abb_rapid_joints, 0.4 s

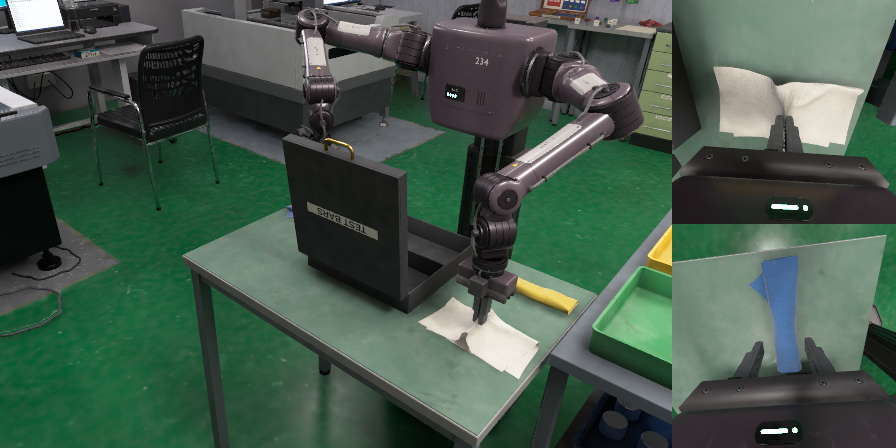R joints 111 60 -128 116 -68 1 54, 408 -278 105, 0 0 -100, -100 1 0, 59. L joints 96 42 -124 75 -61 12 124, 550 323 50, 0 0 -100, 1 100 0, 2. Torso joints 710. Base. Camera 1467 732 797, -65 -58 -48, -67 74 1
T_ROB_R: MoveAbsJ [111.1,59.7,-128.1,116.5,-67.7,0.7,54.0], vmax, fine, tool0;
T_ROB_R: g_MoveTo 58.7;
T_ROB_L: MoveAbsJ [96.0,42.3,-124.5,75.3,-61.1,11.6,124.3], vmax, fine, tool0;
T_ROB_L: g_MoveTo 2.0;
Set_torso [709.8];
Set_base [0.0,0.0,0.0];

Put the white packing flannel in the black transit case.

T_ROB_L: MoveAbsJ [94.0,41.6,-124.4,73.9,-59.7,11.2,124.0], vmax, fine, tool0;
T_ROB_L: g_MoveTo 1.4;
Set_base [-0.1,0.0,0.0];
